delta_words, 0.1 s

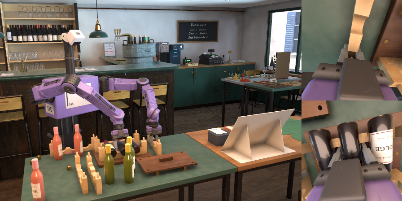R -185 658 1567, 14 93 -35, -93 0 -37, 61. L 8 682 1720, 0 100 0, -97 0 -23, 24. Base. Camera 1507, 0 22 98, 100 2 0

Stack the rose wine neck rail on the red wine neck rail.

R left 1 up 4 open 8 L down 1 close 24 B500500500
